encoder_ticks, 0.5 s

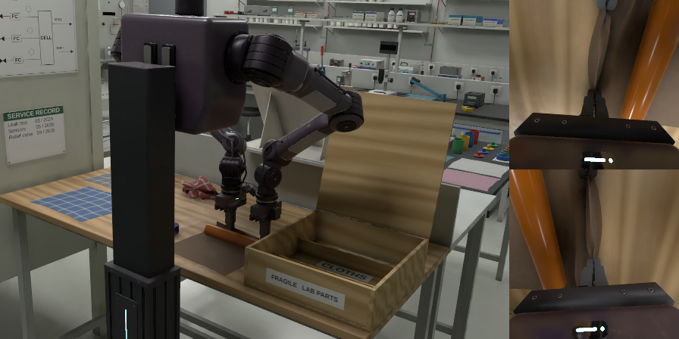R joints 64 20 -117 89 -53 -24 67, 342 -67 863, 0 0 -100, 100 0 0, 2. L joints 62 22 -114 89 -54 -26 64, 346 72 863, 0 0 -100, -100 0 0, 2. Torso joints 941. Base. Camera -982 -932 1544, 79 55 -28, 58 -81 4
2772,2273,719,3058,1444,1776,2812,2,2749,2296,755,3057,1432,1755,2778,2,941,0,0,2048

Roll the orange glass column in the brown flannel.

2779,2278,725,3077,1430,1772,2823,0,2754,2304,760,3076,1420,1752,2788,0,941,0,0,2048
